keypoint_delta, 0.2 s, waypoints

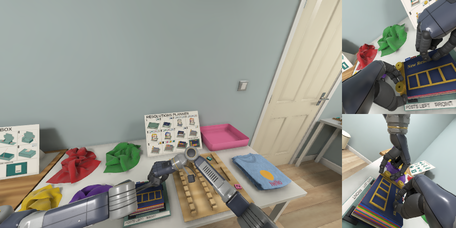R -84 533 362, -43 90 -8, -88 -44 -18, 0, tips 16 40 123, 16 59 125, 6 44 74, -10 40 66, -22 39 59. L -169 530 289, 0 100 0, 50 0 -87, 32, tips 15 -23 124, 24 -70 126, 6 -70 125, -10 -40 66, -21 -39 60. Base. Head -12 24. Camera 616, 0 41 91, 100 0 0

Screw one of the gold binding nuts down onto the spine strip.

R496514499529512505480491495t497469504i500500500m500499500r500500500l500500500 L500498501494500510506501489t500494500i500507500m500508500r500500500l500500500 B500500500 E500500
